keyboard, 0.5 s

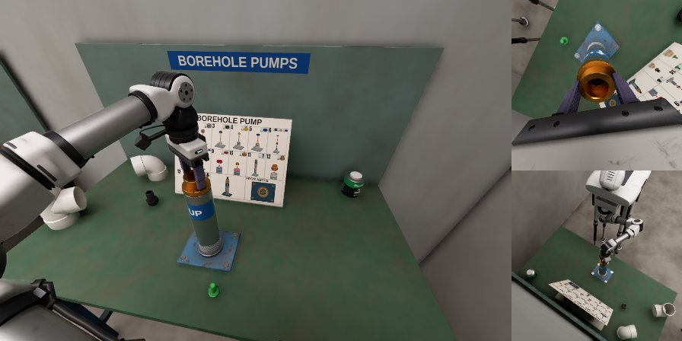R -164 322 406, -1 100 1, -71 -1 71, 57. Base. Head 5 36. Camera 647, 0 59 81, 100 0 0

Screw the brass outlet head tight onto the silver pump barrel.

> e21 x10
